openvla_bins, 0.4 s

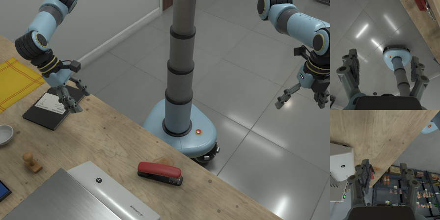R -275 -27 942, 45 68 58, 27 -72 64, 66. L 398 -14 854, 0 65 76, -99 9 -8, 104. Camera 854, 0 -65 -76

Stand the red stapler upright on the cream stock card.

186 143 81 131 129 127 161 128 128 128 128 128 128 255
